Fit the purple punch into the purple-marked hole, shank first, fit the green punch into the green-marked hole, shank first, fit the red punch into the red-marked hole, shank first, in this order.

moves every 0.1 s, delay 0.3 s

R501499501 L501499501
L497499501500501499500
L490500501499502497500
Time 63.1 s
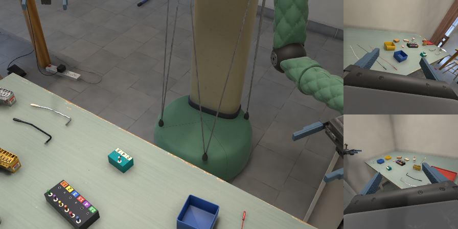C544 R404646516521507402403488478110e452674676 L578662379407514466465495594110e605690516

L477501501498504494500
L464503501498506490500
L455504501497508488500
L450504501497509486500
R500498501 L447505501497509485500
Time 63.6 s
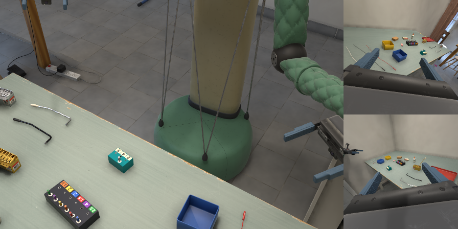C544 R404646516521507402403488478110e452674676 L569663379407522471470500596110e605690514

L448505502497509485500e493493480
L448505502497510485500e491492477
L448504501497510485497
R501499501 L449504501496509485500
L449504501496509485497
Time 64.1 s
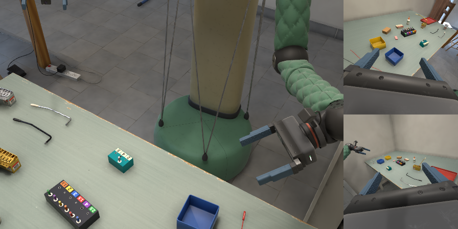C544 R404646516521507402403489478110e451674676 L537667379413548487491512599110e603687505

L449505501497509485500
L449504500497509485497
L450504500497509485500
L448504500497510485500
L451503500497510486500
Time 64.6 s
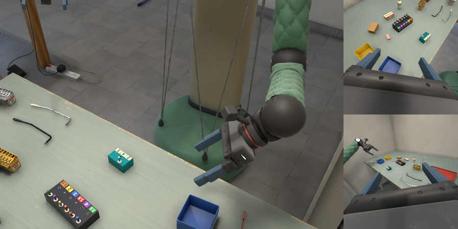C544 R404646516521507402403489478110e452674676 L512670379427568495510518598102e596680490

L451502500496509486495
L450503500496509485500
L450503500497509485500
L451502500497510485500
L450503500496510485495
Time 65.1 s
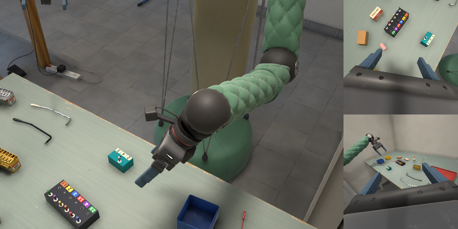C544 R404646516521507402403489478110e452674677 L484673379448586502533517593097e581669475

L450503499496509485500
L452504499496509486500
L453506499496509486500
L455509499497509485500
L458511499497509486500
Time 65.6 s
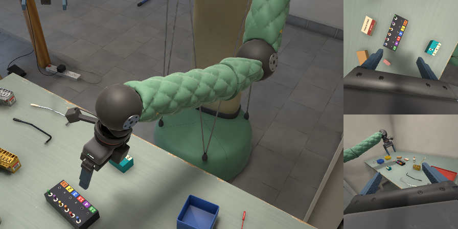C544 R404646516521507402403489478110e452674677 L456676378475597504553511584092e559653462

L463513499497508488500
L472513500497505492500
L478511501498503496500
L486508501
L492505500
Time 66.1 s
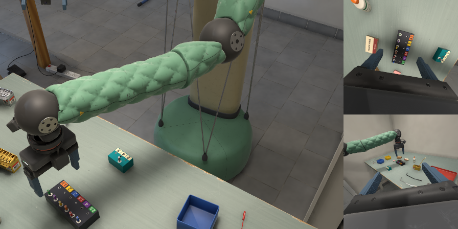C544 R404646516521507402403489478110e452674677 L435684377499600501566500575092e533634458

L496502501
L499500501
hold
hold
hold
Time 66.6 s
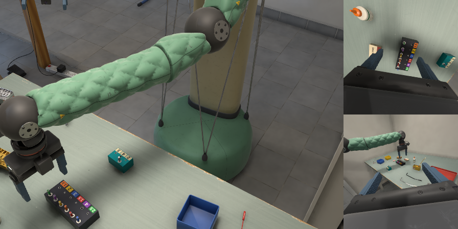C544 R404646516521507402403489478110e452674677 L430687377500600500567500575092e527630459

hold
hold
L503497501
L504496501
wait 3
L503503501500500500461
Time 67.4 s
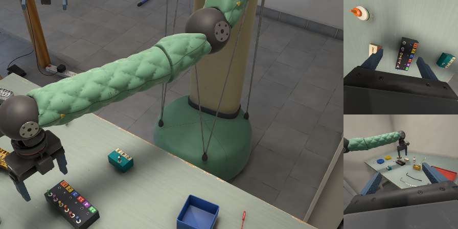C544 R404646516521507402403489478110e452674677 L430687377500600500567500575092e528630459

L504510502500500500460
L506517502500501500460
L506520502499501500460
L506520501499500500464
L504518502
L503514502
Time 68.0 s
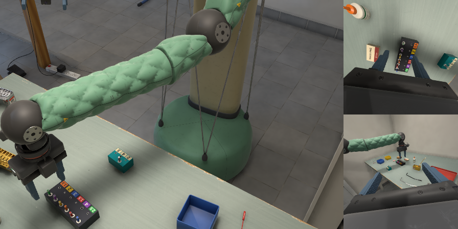C544 R404646516521507402403489478110e452674677 L431692378500600500567500574052e529633460

L502510501
L502506501
L502502501
L501500501
hold
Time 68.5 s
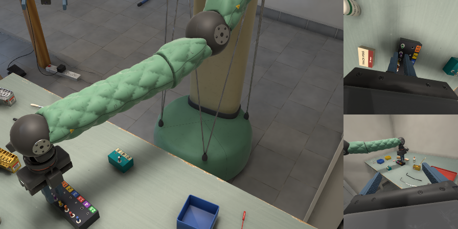C544 R404646516521507402403489478110e452674677 L432701378500600499567500574016e528634461

hold
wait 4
L501497502
hold
hold
hold
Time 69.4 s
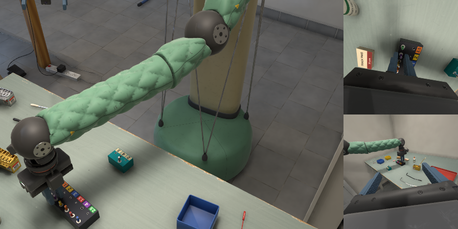C544 R404646516521507402403489478110e452674677 L432702378500600499567500574016e528634461

L502498501500500500484
hold
hold
hold
L501496501e494488496
L502491501e495489495
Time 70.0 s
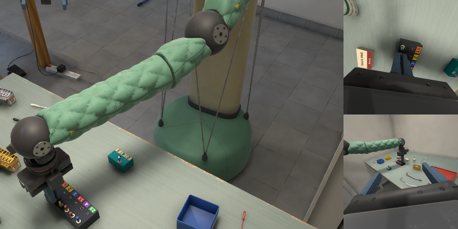C544 R404646516521507402403489478110e452674677 L432702378501600499567500574005e528634461

L503482500
L503473500
L511471498
L526478493
L536488489
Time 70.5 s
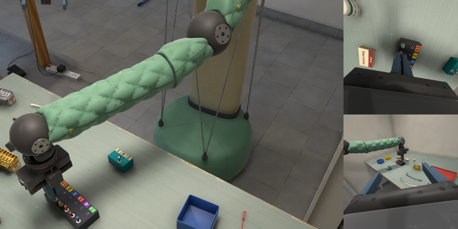C544 R404646516521507402403489478110e452674677 L432697378500600499567500574005e530633460

L536495488
L529503491
L518510494
L508511498
L503508500
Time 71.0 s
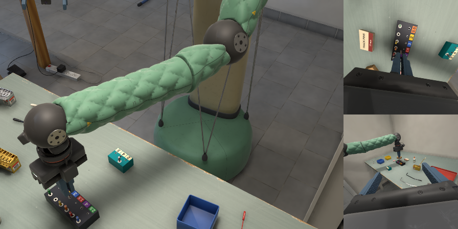C544 R404646516521507402403489478110e452674677 L446690373500600499567500574005e543639457

L502504501
R502498501
hold
L502498500
hold
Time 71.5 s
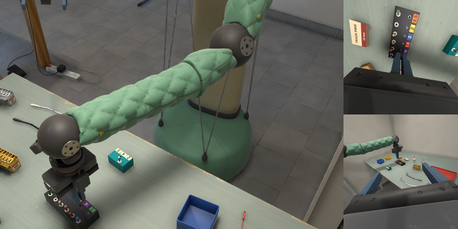C544 R404646516521507402403489478110e452674677 L449695372501600499567500574005e544640457

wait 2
L501499501
hold
L501499501
hold
L501498501
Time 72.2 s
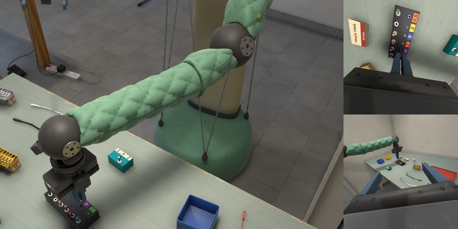C544 R404646516521507402403489478110e452674677 L449695372500600499567500574005e544640457

hold
L501498501498500499500
L501499501497500497500
L501500501
L501500501499500499500
L502501501
L502502501
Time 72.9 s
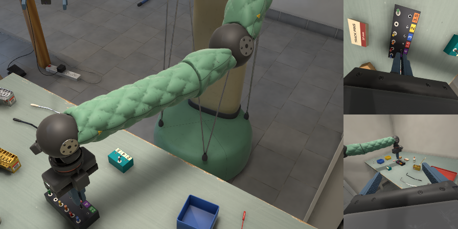C544 R404646516521507402403489478110e452674677 L449695372503600497567500574005e543640457

L502503501
L501502501
hold
hold
hold
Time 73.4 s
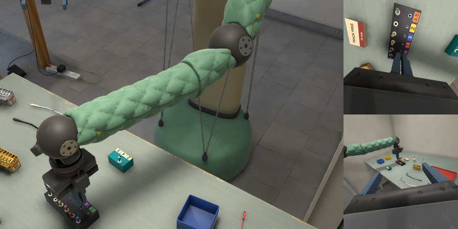C544 R404646516521507402403489478110e452674677 L449697372504600496567500574005e543641458

hold
hold
hold
hold
hold
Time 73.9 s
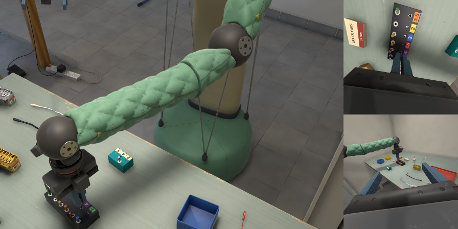C544 R404646516521507402403489478110e452674677 L449697372504600496567500574005e543641458

hold
L501501501
L501504501
L501506501
L502509500
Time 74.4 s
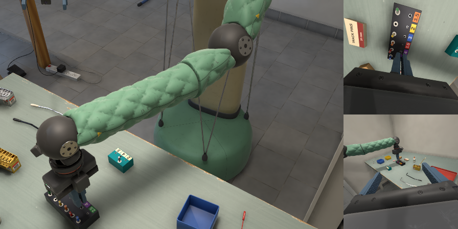C544 R404646516521507402403489478110e452674677 L449698372504600496567500574005e543641458

L502511500
L501511501
L501504501
L502500501500500500510
L502499501500500500509
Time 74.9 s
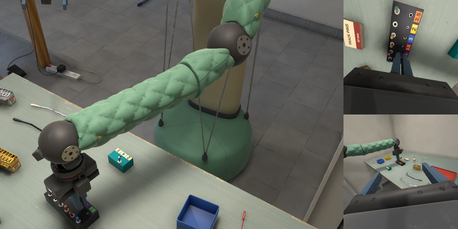C544 R404646516521507402403489478110e452674677 L449702372504600496567500574005e542641458

hold
hold
hold
hold
hold
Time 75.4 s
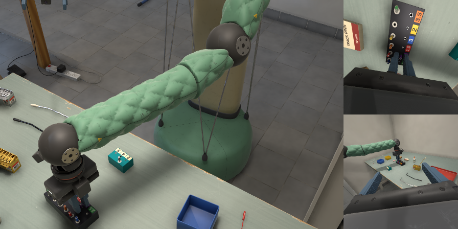C544 R404646516521507402403489478110e452674677 L449702372504600496567500574014e542641459

hold
L503498501
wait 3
L501491500
L499484501
L488482506e488487497
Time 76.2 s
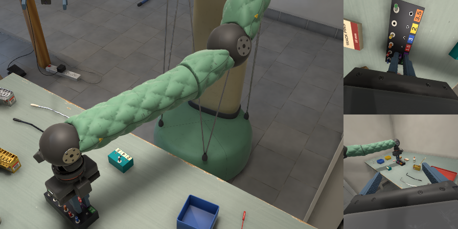C544 R404646516521507402403489478110e452674677 L449702372504600496567500574014e542641459

L476486513500500501504
L468491516
L466497517501500501508
L469499515502501502500
L477500512502501502500
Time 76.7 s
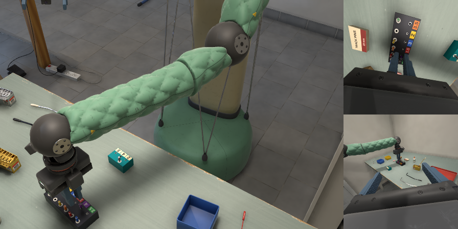C544 R404646516521507402403489478110e452674677 L440696376503600496567501574018e537638459

L486499508501500502500
L492498506501500502500
hold
L500498501
hold
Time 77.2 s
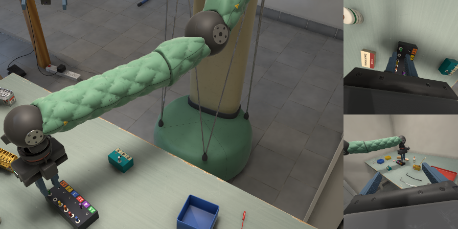C544 R404646516521507402403489478110e452674677 L429697382501600499567500574022e527634462

hold
L501503502500500501494
L500507502
L501509502
L501506501
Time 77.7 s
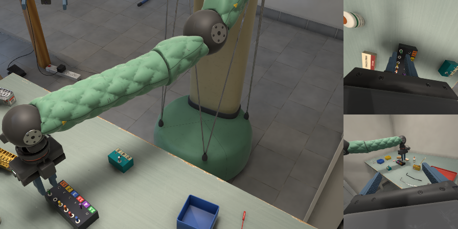C544 R404646516521507402403489478110e452674677 L428697382500600499568501574022e527633462

L502505501
L501502501
hold
hold
hold
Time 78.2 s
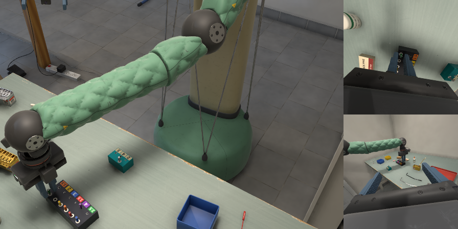C544 R404646516521507402403489478110e452674677 L427702382499600500568501574016e526633463

hold
L502498501500500500484
hold
hold
hold
L502495501
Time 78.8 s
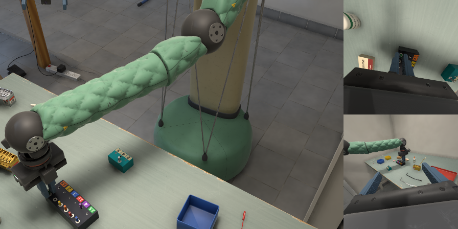C544 R404646516521507402403489478110e452674677 L427702382499600500568501574004e525633463

L502491501
L502483501
L502473500
L511471495
L527477487
L540488480e524501485
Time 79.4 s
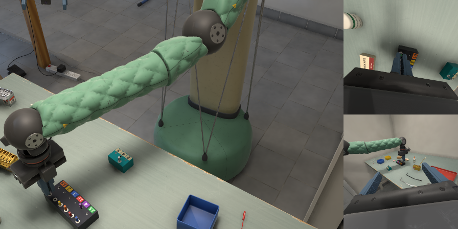C544 R404646516521507402403489478110e452674677 L428697382499600499568501574004e527634462

L543494478501500501500
L540498479502500501500
L535500483502500501500
L526503488501500501500
L516509493501500502500
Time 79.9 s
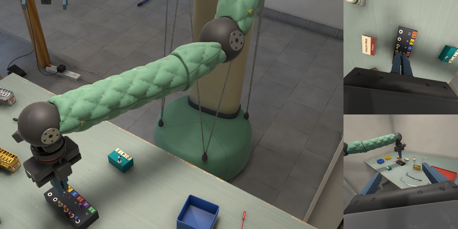C544 R404646516521507402403488478110e452674677 L446690372498600501568501574004e542638456

L509511497
L504508500
L502505500
hold
hold
